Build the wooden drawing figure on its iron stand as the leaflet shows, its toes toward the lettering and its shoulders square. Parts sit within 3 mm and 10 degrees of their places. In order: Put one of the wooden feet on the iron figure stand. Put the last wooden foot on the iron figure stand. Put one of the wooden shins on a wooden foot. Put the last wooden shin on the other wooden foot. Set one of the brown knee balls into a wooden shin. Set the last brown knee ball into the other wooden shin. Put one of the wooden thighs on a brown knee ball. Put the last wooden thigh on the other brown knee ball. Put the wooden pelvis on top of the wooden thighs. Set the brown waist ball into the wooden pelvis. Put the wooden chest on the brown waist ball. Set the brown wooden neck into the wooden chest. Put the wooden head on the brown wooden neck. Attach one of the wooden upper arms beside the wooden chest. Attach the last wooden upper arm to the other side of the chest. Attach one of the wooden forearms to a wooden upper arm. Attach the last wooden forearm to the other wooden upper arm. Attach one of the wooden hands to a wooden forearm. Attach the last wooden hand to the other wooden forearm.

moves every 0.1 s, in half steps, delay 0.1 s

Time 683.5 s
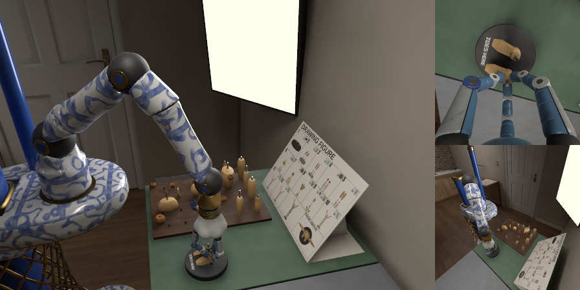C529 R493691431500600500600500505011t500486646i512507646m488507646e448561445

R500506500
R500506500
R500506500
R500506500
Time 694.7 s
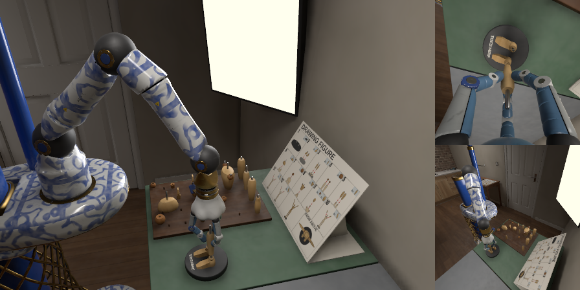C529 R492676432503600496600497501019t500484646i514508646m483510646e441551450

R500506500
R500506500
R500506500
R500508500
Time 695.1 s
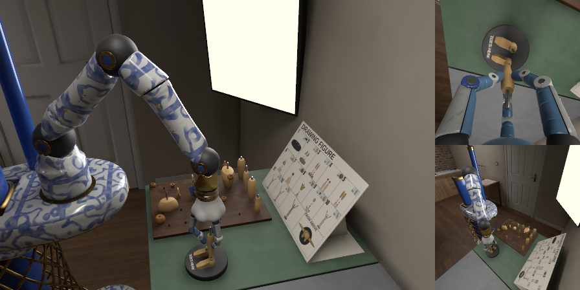C529 R492678432503600496600497501019t500484646i514508646m483510646e442552450

R500510500
R500508500
R500504500
R500502500
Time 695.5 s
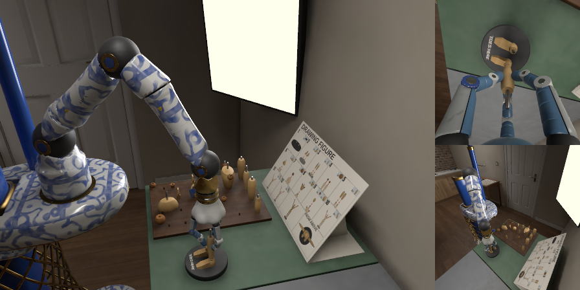C529 R492680432503600496600497501019t500484646i514508646m483510646e443553450

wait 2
Rt500507497i491495496m509494495
Rt500502499i497498499m503498499
Rt500499500i501500500m499500500
Rt500499500i501501500m499501500
Rt500498500i502501500m498501500
Rt500498500i502501500m498501500
Rt500493500i506503500m495503500
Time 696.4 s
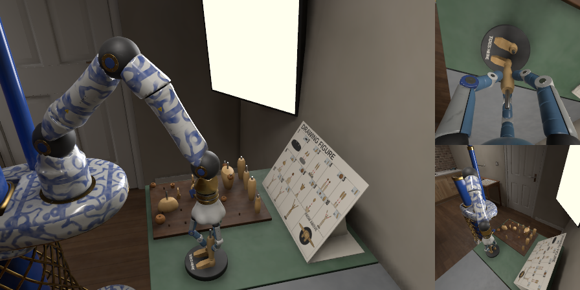C529 R492680432503600496600497501023t500482646i516509647m481511646e443553450

Rt500488500i511506500m490506500
Rt500484500i514509500m486508500
Rt500487500i512508500
Rt500492500i508505500m495503500
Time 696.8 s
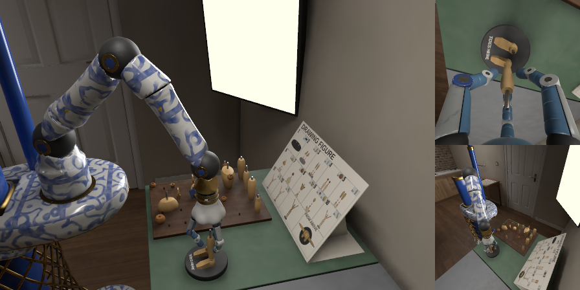C529 R493680432503600496600497501044t500470646i525514647m472516646e443553450

hold
R499496501
R499476501t500499500
R499454501
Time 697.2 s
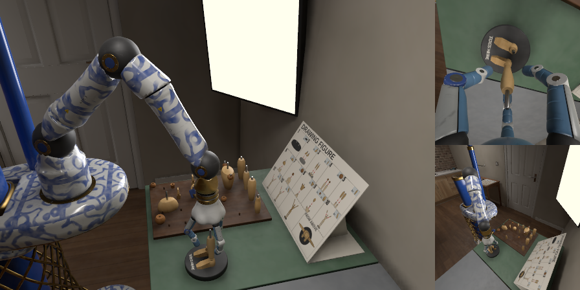C529 R492680432503600496600497501059t500463646i533519647m467519646e443553450

R496438504
R499434510
R507446525500502500500
R516464545500508500500
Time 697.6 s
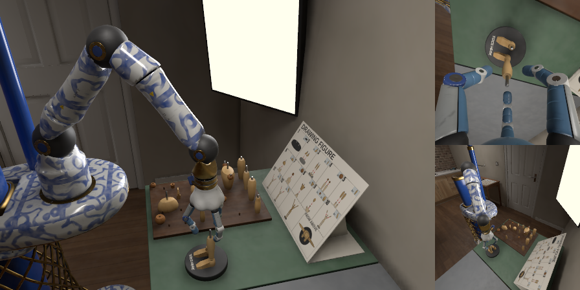C529 R492667433503600495600497501059t500462646i533519647m467519646e436546452

R524478568501516501500
R531486588501522501500
R534494596503526500500
R537500599503528500500
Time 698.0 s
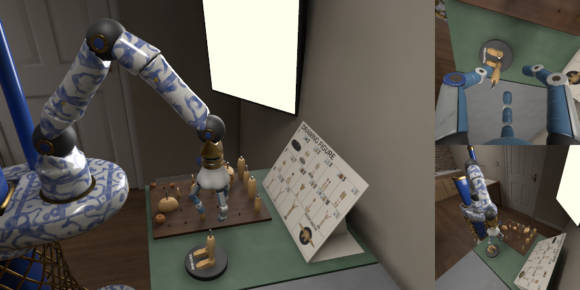C529 R497661448502600496599497490060t500462646i533519647m467519646e435545460

R537504599503528500500
R537506599503528500500
R537506599501528499500
R537506599501528499500
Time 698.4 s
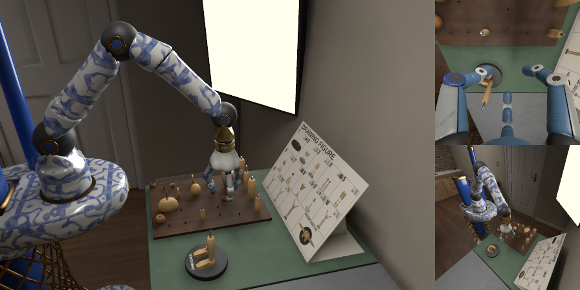C529 R505662470501600497595498468060t500462646i533519647m467519646e440549472

R535506598504528498500
R535506598504528498500
R534506599503528500500
R535508600501528499500
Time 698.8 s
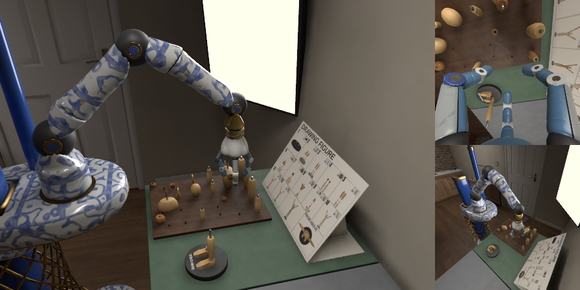C529 R513663493501600498585499448060t500462646i533519647m467519646e445556483

R537510599501528499500
R535510598503526500500
R532514589503520500500
R527518574501514499500
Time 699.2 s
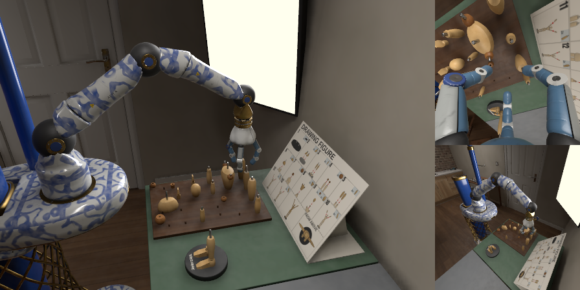C529 R520665515500600499572500431060t500462646i533519647m467519646e449568495

R518522546
R509524522
R505514507
hold
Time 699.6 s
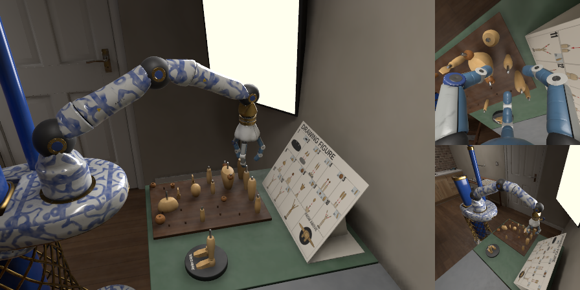C529 R524670527500600499568500426060t500462646i533519647m467519646e453579501

R500498497501500499500
hold
hold
R500500500
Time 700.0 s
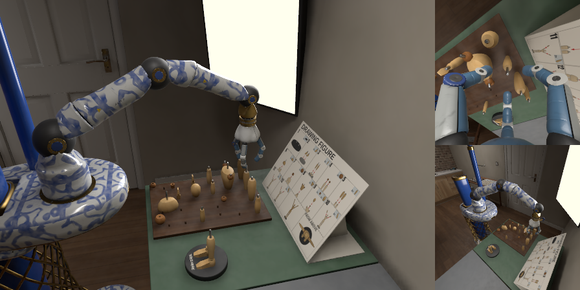C529 R524670527500600500568500426060t500462646i533519647m467519646e453578500

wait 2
R500512500t500502500i498499500m502499500
R499524499t500505500i496498500m504498500
R500530500
R500534500t500504500i496498500m504498500
